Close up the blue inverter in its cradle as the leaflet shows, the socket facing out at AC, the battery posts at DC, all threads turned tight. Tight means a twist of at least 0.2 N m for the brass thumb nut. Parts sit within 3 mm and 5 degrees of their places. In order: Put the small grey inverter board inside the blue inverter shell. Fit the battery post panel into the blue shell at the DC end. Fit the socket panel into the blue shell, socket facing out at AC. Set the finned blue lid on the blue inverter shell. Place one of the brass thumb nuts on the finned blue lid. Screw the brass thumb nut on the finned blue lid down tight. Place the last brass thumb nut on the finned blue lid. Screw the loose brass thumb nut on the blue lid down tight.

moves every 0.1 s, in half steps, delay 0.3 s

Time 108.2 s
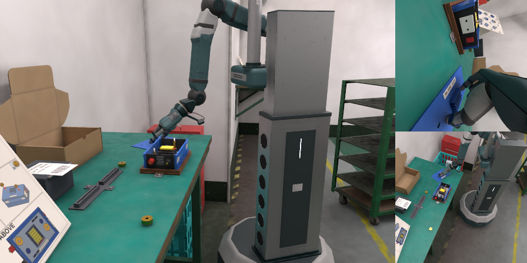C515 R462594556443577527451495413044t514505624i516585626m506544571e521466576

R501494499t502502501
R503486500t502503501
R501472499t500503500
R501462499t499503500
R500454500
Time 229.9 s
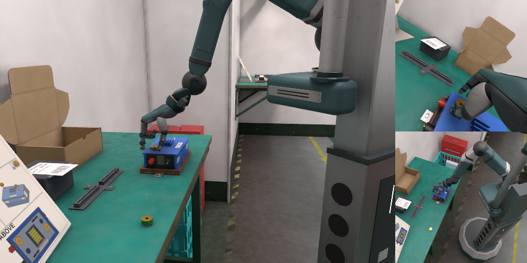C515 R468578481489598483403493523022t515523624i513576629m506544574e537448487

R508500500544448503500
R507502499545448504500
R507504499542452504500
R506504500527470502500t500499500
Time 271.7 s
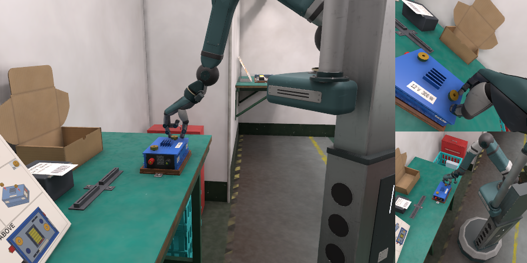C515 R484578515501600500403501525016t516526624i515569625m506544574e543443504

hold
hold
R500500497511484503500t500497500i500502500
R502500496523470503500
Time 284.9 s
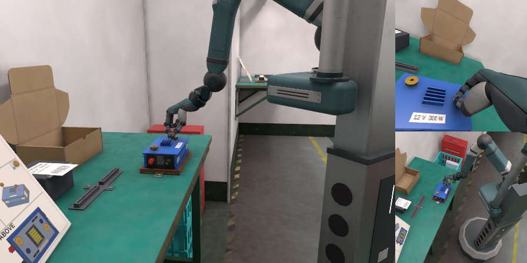C515 R483577510479596479417494555000t520537620i517561625m507544568e541445503

hold
Rt501504500i500498500
hold
hold
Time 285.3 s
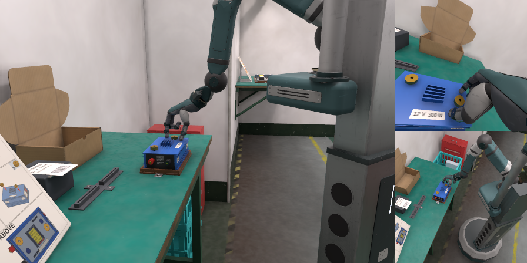C515 R483578511479596479417494555027t514518624i515575627m506543574e541445503

R503500503516482496500t500501500
R504498504533464491500
R500498500540454490500
R497500494541452491500
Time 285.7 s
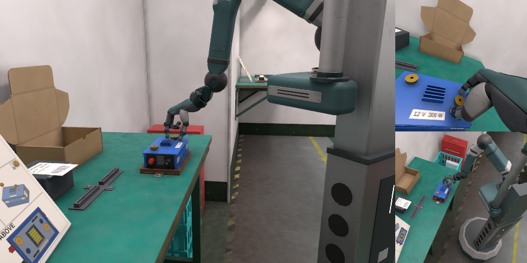C515 R483578511480596480416494554022t515522624i515574627m506543574e541445503

R499500493540452493500
R499500493540454493500
R499502493540452493500t500501501
R499502493537456492500
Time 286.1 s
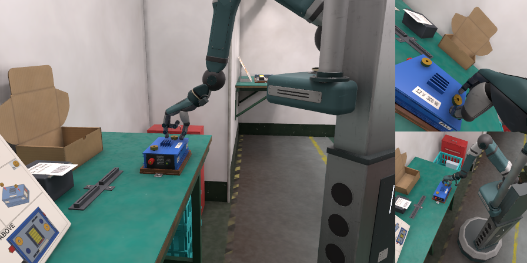C515 R484578511489599505402488519021t515522624i515574627m506543574e541444502

R499500496523472495500
R500500500
hold
hold
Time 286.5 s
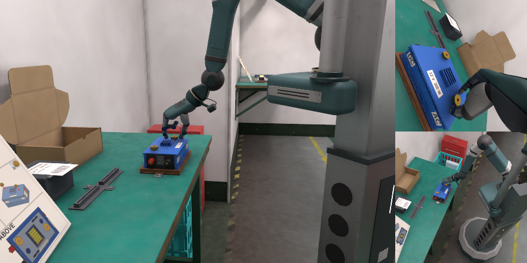C515 R483578511489595529402493484021t515523625i515574627m506543574e541444500

R500500500500500500500t500506500i500491500
R501500499
R504500499t500506500i501490500
Rt500505500i501491500
Rt500505500i501494500
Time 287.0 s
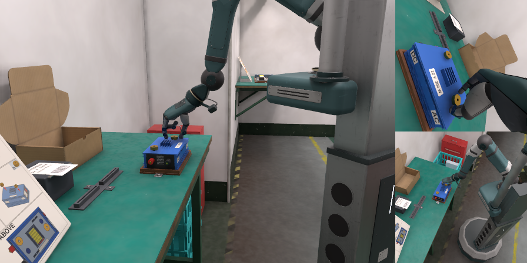C515 R483578511489595530402494482019t515524625i515572627m506543574e541444500

R501500499499500499500t500505498i501490497
Rt501514495i503481493m500500498
Rt502522492i504473489m500500497
R501500501497502500500t503524491i505472488
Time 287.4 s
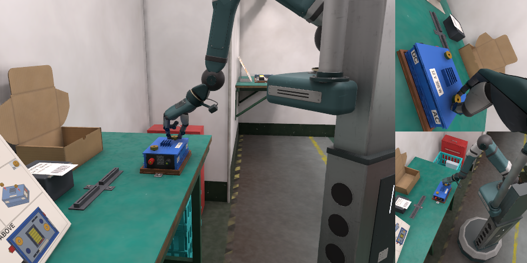C515 R484578511489595530402494482010t515529625i515565628m506543574e541444500

R503498503490512498500m500500497
R501498504482520498500i505473489m500500497
R501498504479526498500i505472489m500500497
R503498506477528499500m500500497
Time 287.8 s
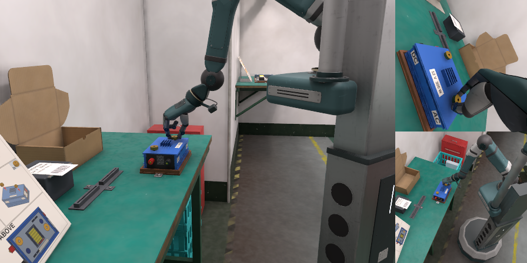C515 R484578511489595529402494483008t515530624i515563626m506544572e541444500

R503498506479526501500
R503498506482524501500t506523492m500500497
R503500506483522502500
R504500504484520501500t509523492m500500497
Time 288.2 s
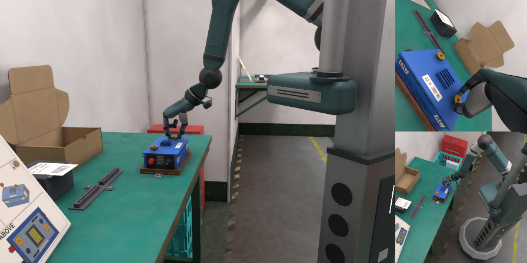C515 R484578511494599516400494501008t512531624i517563627m506544568e542443501

R504498504486518502500
R504500504489518503500
R504500504489516503500t511523492m500501499
R504500504489516503500
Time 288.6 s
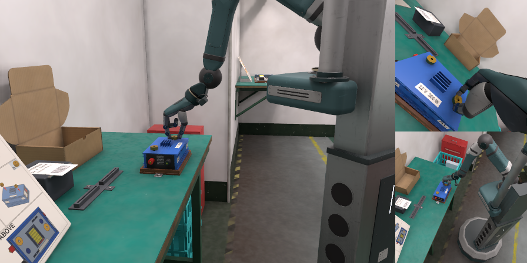C515 R483578511495600505402494517007t510531624i518562627m506544565e542443502

R506500506489516503500t513523492
R506500506489518503500t514523492
R506500506487518504500t515523492
R506500506487516504500
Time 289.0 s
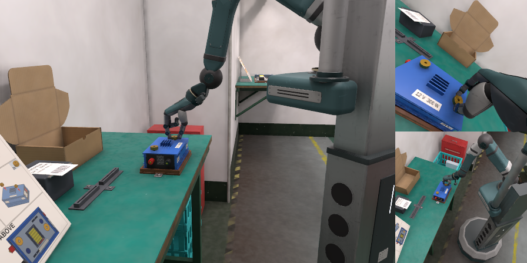C515 R483578511492600497405494529008t509531624i518562627m506545563e542443502

R504500507489516505500t517524491
R505500509489516505500t509522491
R507500510489516505500
R512502510489516505500t492512496
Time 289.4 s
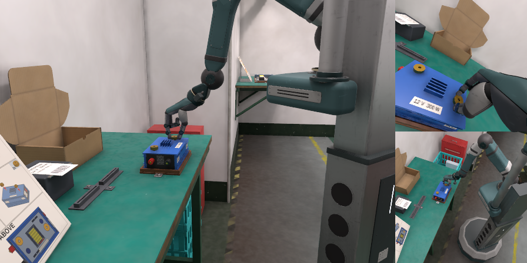C515 R483578511489599489409494540007t515532624i518562627m506545563e542444503

R515504507489516505500i502480491
R514504506490514504500i502481491
R503500500503496497500
R503500497506490494500
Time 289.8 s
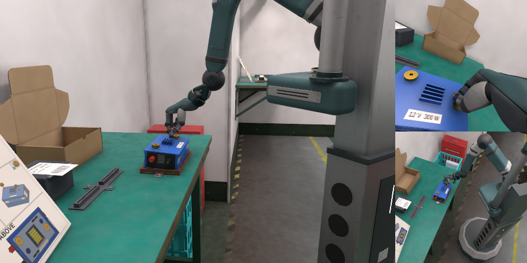C515 R483577512482597483414493551000t527549618i518553624m506545563e541444504

R506500500t492507498i503480491
hold
hold
Rt493508496i504479490
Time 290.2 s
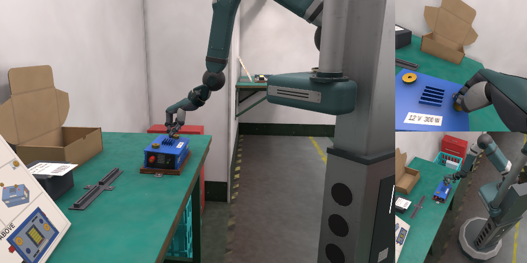C515 R482577511482597482415493552000t526548619i518552624m506545563e541444503

R501500501500500500500t493509496
hold
hold
R506498500i504479490
R501500501
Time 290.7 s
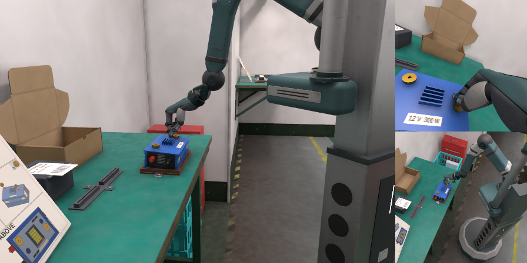C515 R482577511482597482415493552000t525548620i517551625m506545563e541444503

hold
R503498500
hold
Rt494509495i504480490
Rt494508495i503480491
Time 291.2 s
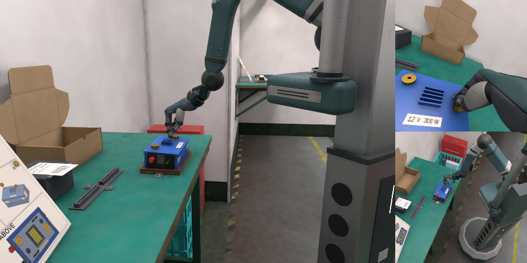C515 R481577512482597482415493552000t525548620i517550625m506545563e541445504

Rt496506496i503482492
Rt495496499i500494497m500500502
Rt493482502i497512501m500498507
Rt492475503i496522502m500500508
Rt492476504i497523502m500499508
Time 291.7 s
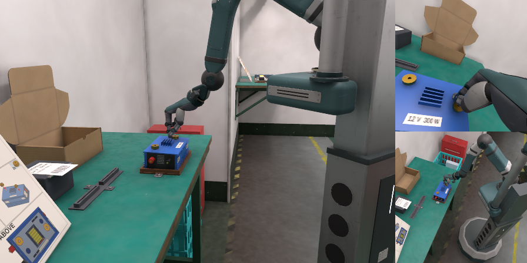C515 R481577512482597482415493552000t525547619i518551625m506545563e541444503

Rt490480504m500500505
Rt493489502i499505500m500500502
Rt498498501m500500501
Rt501503500i500499500
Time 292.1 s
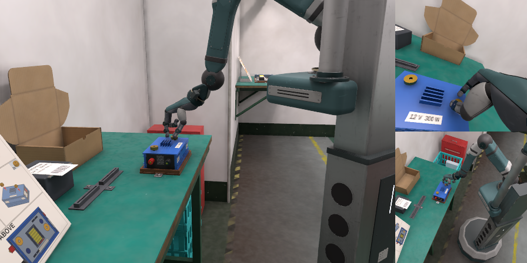C515 R482577511482597482415494552015t520527622i514569627m506544571e541444503

R500500500t502505500
hold
hold
R506500497519476493500t500501500
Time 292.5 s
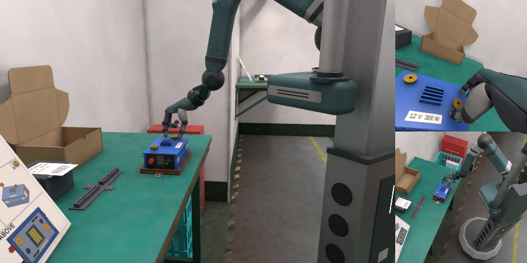C515 R482577512482597482415494552025t514519624i514574627m506543574e541444503

R511502495541452488500
R510502493550442489500
R507502493548440490500t500501501
R506504494550442491500
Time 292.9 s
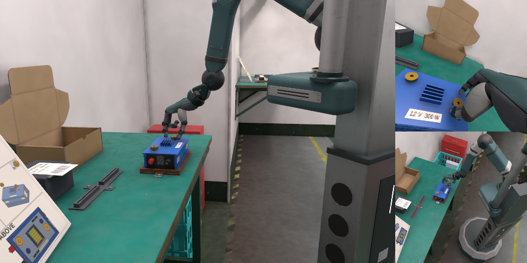C515 R482577512485598486411492545022t516522624i514574627m506543574e542444503

R504504496547446491500
R504502496530466494500
Rt499500500
hold
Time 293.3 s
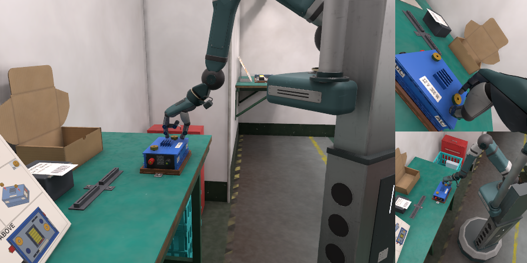C515 R484578512491598519400491499021t516523624i514574627m506543574e542443501

R500500500500500500500
hold
hold
R500500500
hold
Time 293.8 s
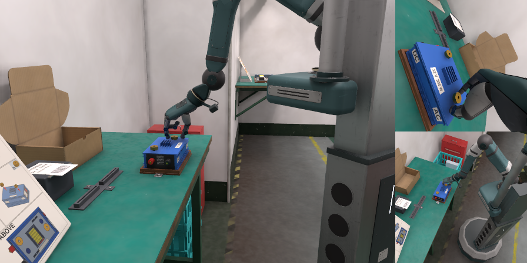C515 R485578512490595530402495482020t515523624i514574627m506543574e541443500

Rt500505500i500490500
R496500498i500488500
R494500497501498501500t500505500i500488500
R497500497t500505500i500495500
R499500499500500500500t500504500
Rt500502499i501488498
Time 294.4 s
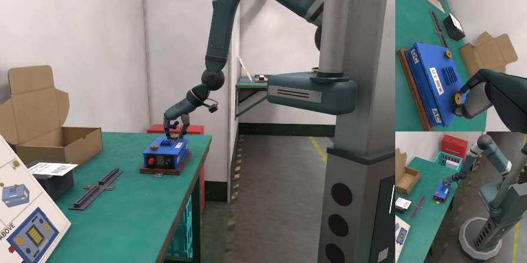C515 R484578511489595530402495482013t515527625i514566628m506543574e541444500

R500500500t501511497i503478494m500500498
Rt502519493i505470489m500500497
Rt503524492i506468487m500500497
R504500502490510498500t503524491i505470487m500500497
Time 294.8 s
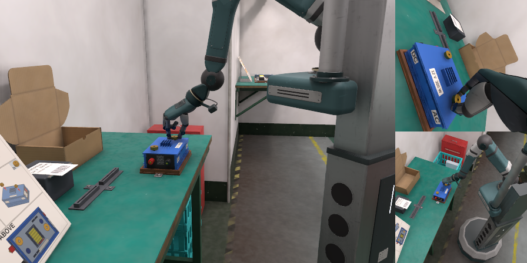C515 R483578511489595530402494482010t515529625i515563628m506543574e541444500

R503500503482522498500m500500497
R503498503479526498500m500500497
R503498503479526498500t504523492m500500497
R504498504479526498500
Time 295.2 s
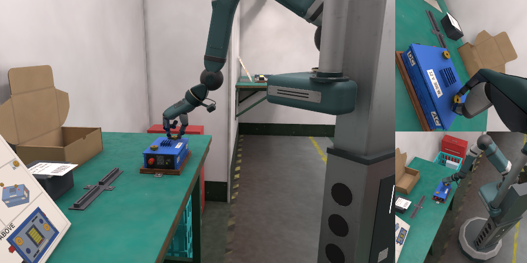C515 R483578511491596526401494487008t514529624i516561628m506544570e541444500

R504498504480524499500t506523492i504470487m500500497
R504500504482522501500t508524492m500500497
R504500504483522502500
R507498504486520502500m500501498
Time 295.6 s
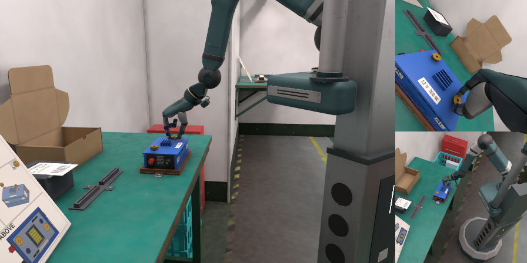C515 R483578511495599512400494507008t512529624i517561627m506544567e542443501

R507500504487516501500
R507500504489516503500t512524492
R507498504489516503500
R506500506489516503500t514524492i504470488m500500499
